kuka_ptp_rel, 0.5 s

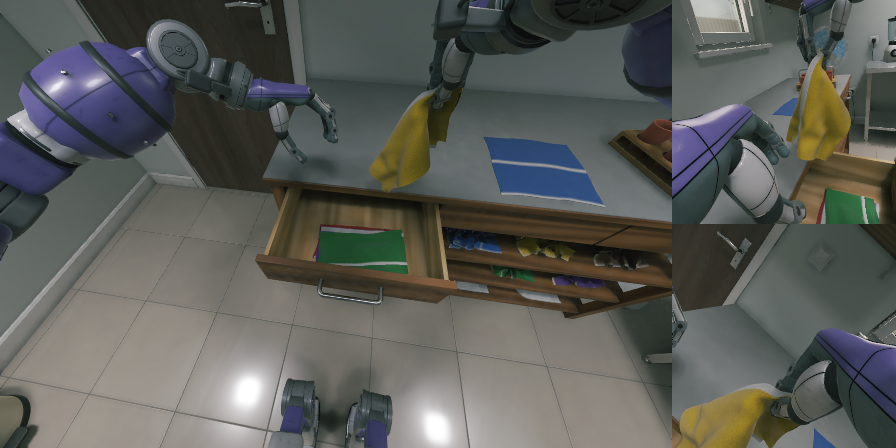R joints 125 44 -74 124 53 -88 65, 535 -90 1058, 26 -4 -96, 95 18 25, 0, tips 15 39 125, 22 50 126, 6 49 126, -13 47 122. L joints 94 53 -57 99 112 -56 -11, 523 95 961, -19 -47 -86, -64 73 -26, 52, tips 15 -13 124, 21 -80 125, 4 -80 125, -13 -81 121. Torso joints 359. Base. Head 8 56. Camera 177 10 1226, 55 8 -83, 14 -99 0

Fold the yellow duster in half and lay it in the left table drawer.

R: PTP_REL {A1 0.06, A2 0.00, A3 0.05, A4 -0.01, A5 0.06, A6 -0.03, A7 -0.03}
L: PTP_REL {A1 -3.04, A2 2.68, A3 -2.14, A4 1.43, A5 2.74, A6 8.39, A7 8.92}
L: GRIP(55.1)
L: SET_thumb({thumb_x -0.1, thumb_y 0.9, thumb_z 0.0})
L: SET_index({index_x 0.0, index_y -1.0, index_z 0.0})
L: SET_middle({middle_x 0.0, middle_y -0.9, middle_z 0.0})
L: SET_ring({ring_x 0.0, ring_y -1.1, ring_z 0.0})
